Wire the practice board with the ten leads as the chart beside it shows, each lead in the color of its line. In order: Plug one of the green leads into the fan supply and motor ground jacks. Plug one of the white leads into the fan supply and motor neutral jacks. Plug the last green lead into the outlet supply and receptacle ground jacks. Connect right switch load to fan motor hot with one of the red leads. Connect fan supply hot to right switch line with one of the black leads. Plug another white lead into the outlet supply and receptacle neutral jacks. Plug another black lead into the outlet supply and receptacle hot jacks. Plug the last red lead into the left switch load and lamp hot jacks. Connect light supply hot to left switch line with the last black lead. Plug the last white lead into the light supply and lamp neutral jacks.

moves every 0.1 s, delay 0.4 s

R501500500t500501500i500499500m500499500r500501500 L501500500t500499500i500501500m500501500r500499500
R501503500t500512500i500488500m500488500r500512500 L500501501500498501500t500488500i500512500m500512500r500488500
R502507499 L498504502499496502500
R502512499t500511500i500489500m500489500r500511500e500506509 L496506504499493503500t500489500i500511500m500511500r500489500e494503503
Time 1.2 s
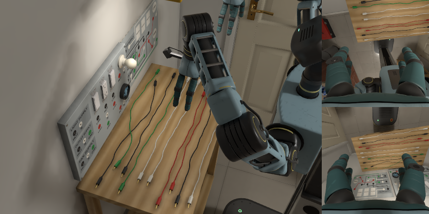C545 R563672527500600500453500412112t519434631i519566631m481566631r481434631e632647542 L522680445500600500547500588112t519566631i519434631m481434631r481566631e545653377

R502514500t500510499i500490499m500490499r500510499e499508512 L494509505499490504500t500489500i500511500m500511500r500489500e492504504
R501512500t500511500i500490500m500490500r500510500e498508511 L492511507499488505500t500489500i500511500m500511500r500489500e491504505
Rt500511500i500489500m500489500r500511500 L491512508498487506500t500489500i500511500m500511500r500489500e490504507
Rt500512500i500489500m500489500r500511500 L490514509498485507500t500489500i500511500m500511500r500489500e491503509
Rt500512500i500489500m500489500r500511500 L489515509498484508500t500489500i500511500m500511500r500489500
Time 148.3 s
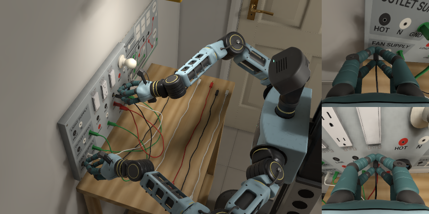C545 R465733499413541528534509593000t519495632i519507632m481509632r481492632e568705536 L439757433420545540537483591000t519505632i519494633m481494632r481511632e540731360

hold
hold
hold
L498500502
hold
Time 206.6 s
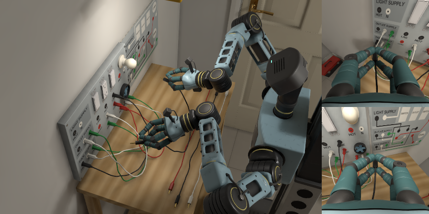C545 R512727515425541553558500582000t519494631i519506631m481509632r481491632e587693554 L488727439409541492492500600000t519505631i519493632m481491631r481509632e543708368

hold
hold
hold
hold
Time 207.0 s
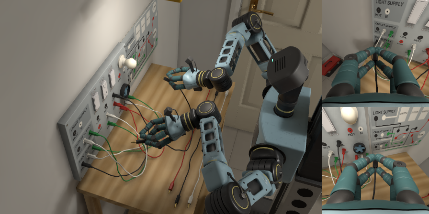C545 R512727515425541553558499582000t519494631i519506631m481509632r481491632e586693553 L488727439409541492491500600000t519505631i519493632m481491631r481509632e544709368

hold
hold
hold
hold
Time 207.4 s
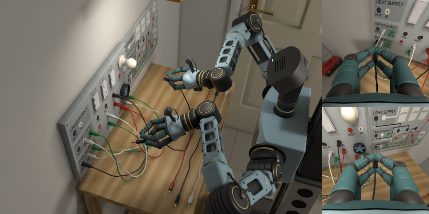C545 R512727515425541553558500582000t519494631i519506631m481509632r481491632e586693553 L488727439409541492491500600000t519505631i519493632m481491631r481509632e544709368

hold
hold
R492500493499496501500 L492501497500502499500
R482501484499492502500 L482502494501505497500
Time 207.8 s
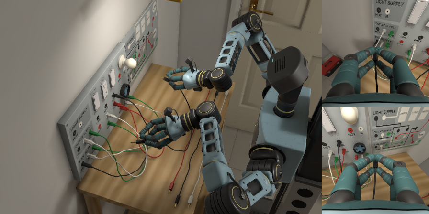C545 R512727515425541553558500582000t519494631i519506631m481509632r481491632e586693553 L488727439409541492491500600000t519505631i519493632m481491631r481509632e544709368

R471502473497488503500 L471504489502508495500
R464502464495485505500 L465505485503511495500
R459502456491484506500 L461505482504514496500
R456502452488485508500 L460505481505516497500
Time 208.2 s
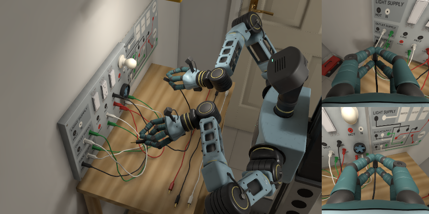C545 R511727514424541551556500583000t519494631i519506631m481509632r481491632e585694553 L487727439409542493492500600000t519505631i519493632m481491631r481509632e544711366

R453503451484488509500 L457505481507518499500
R451504453482491508500 L455506483508518501500
R449506459482494507500 L452507486509518503500
R449507466484497505500 L452508490509516504500
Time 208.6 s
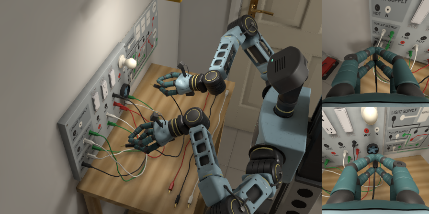C545 R497728501415539535542509590000t519494631i519506631m481509632r481491632e579697548 L474729434412547507506496600000t519505631i519493632m481491631r481509632e545721360

R451508477488498504500 L455509495508513504500
R455509487 L459509500507510504500
R462509496 L466508504e492492507
R469508501 L473506506e490490509
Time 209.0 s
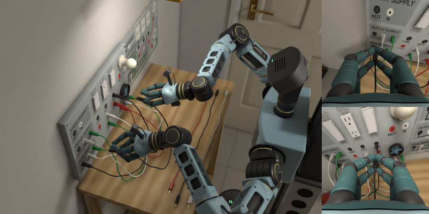C545 R481729487410538522534528590000t519494631i519506631m481509632r481491632e570703540 L459732430415545528525488596000t519505631i519493632m481491631r481509632e548729355

R480504502 L484503505
R489502502 L492501504
hold
hold
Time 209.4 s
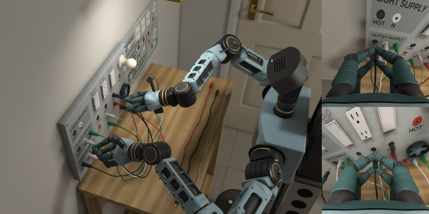C545 R469732483410538519533534588000t519494631i519506631m481509632r481491632e565709533 L448734431417542537533483593000t519505631i519493632m481491631r481509632e545729357

hold
hold
R502499501
L502499501
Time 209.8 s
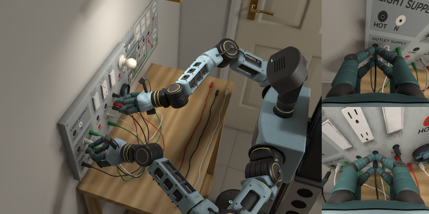C545 R464733484409538519532534588000t519494631i519506631m481509632r481491632e564711532 L445735432417541538534483593000t519505631i519493632m481491631r481509632e544728358

L503498502
hold
hold
hold
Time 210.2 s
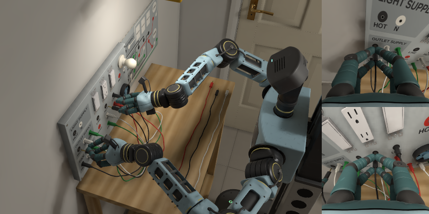C545 R464733484409538519532534588000t519494631i519506631m481509632r481491632e564711532 L445735432417541538534483593000t519505631i519493632m481491631r481509632e544728358

hold
hold
R499501502 L499501501
R497502502 L496502502
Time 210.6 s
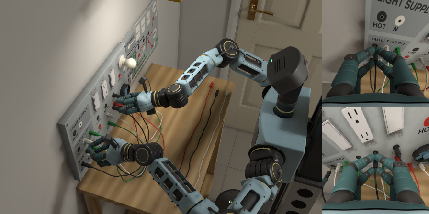C545 R464733484409538519532534588000t519494631i519506631m481509632r481491632e564711532 L445735432417541538534483593000t519505631i519493632m481491631r481509632e544727358

R495502503 L494502502
R495501503 L494501503
R495500503 L495499503
R495499503 L495499503
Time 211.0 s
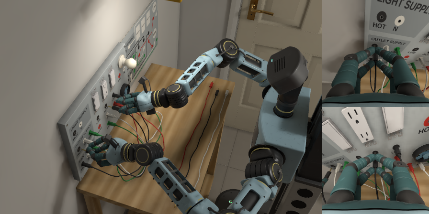C545 R464733484409538519532534588000t519494631i519506631m481509632r481491632e564711532 L445735432417541538534483593000t519505631i519493632m481491631r481509632e544727358

R495498503 L495498502
R495497503 L495498502
R495498502 L495499502
R496498503 L495499502
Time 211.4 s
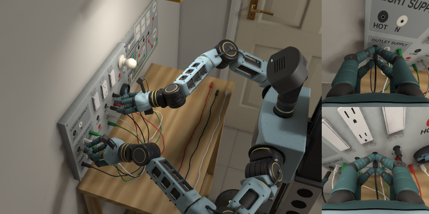C545 R462734485409538519532534588000t519494631i519506631m481509632r481491632e563712532 L442736433417541538534483593000t519505631i519493632m481491631r481509632e543726360

R495500503 L494500503
R494500504 L494500503
L495501503
hold
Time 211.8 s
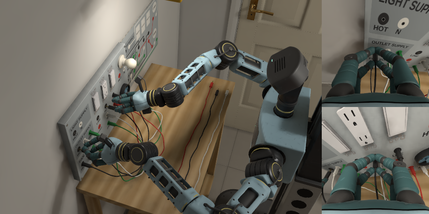C545 R460733485409538519532534588000t519494631i519506631m481509632r481491632e563712531 L441735433417541538534483593000t519505631i519493632m481491631r481509631e542725361

hold
hold
R499500502
hold
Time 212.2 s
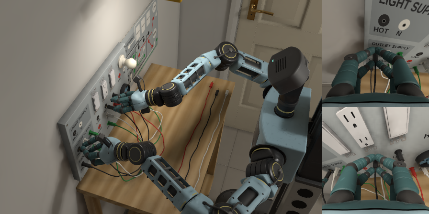C545 R459733486409538519532534588000t519494631i519506631m481509632r481491632e562713530 L439736433417541538534483593000t519505631i519493632m481491631r481509631e541725362

hold
R496501503 L495500503
R492503505 L492501504
R489504506 L489503505
